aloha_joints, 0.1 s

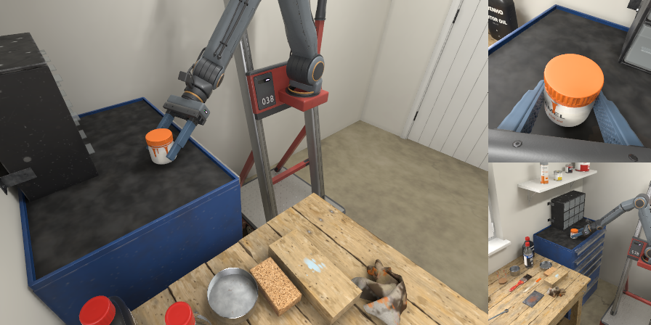R joints 85 20 118 -40 -20 30, 185 -707 179, 29 -80 -53, -94 -34 0, 68. Torso joints 567. Camera 812 -882 593, -64 47 -61, 61 80 -3
[1.480, 0.344, 2.067, -0.698, -0.343, 0.532, 0.53, 0.567]

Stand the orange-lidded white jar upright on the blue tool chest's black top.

[1.478, 0.348, 2.070, -0.678, -0.348, 0.511, 0.45, 0.567]
